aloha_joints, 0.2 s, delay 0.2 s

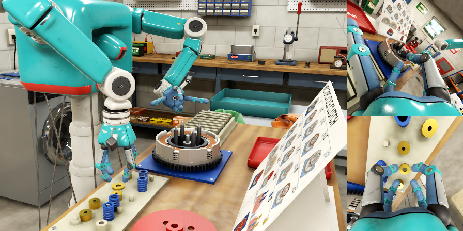R joints 89 87 -124 117 -94 47 70, 341 -431 895, -1 -1 -100, -90 44 0, 39, tips 0 -26 123, 26 0 123, 0 26 123, -26 0 123. L joints 84 25 -127 113 -55 -72 -39, 388 -43 979, 52 -85 1, 0 2 100, 12, tips 0 13 123, 96 0 109, 0 -13 123, -93 0 111. Torso joints 508. Base. Camera 657 -1074 1242, -26 92 -28, 96 28 2
[1.463, 0.436, -2.219, 1.973, -0.964, -1.255, -0.686, 0.10, 0.000, 0.013, 0.123, 0.096, 0.000, 0.109, 0.000, -0.013, 0.123, -0.093, 0.000, 0.111, 1.557, 1.514, -2.168, 2.047, -1.646, 0.818, 1.228, 0.31, 0.000, -0.026, 0.123, 0.026, 0.000, 0.123, 0.000, 0.026, 0.123, -0.026, 0.000, 0.123, 0.508, 0.000, 0.000, 0.000]

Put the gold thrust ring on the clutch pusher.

[1.463, 0.436, -2.218, 1.973, -0.964, -1.255, -0.686, 0.10, 0.000, 0.012, 0.123, 0.096, 0.000, 0.109, 0.000, -0.013, 0.123, -0.096, 0.000, 0.108, 1.504, 1.473, -2.169, 2.016, -1.683, 0.770, 1.254, 0.31, 0.000, -0.027, 0.123, 0.026, 0.000, 0.123, 0.000, 0.026, 0.123, -0.027, 0.000, 0.123, 0.508, 0.000, 0.000, 0.000]
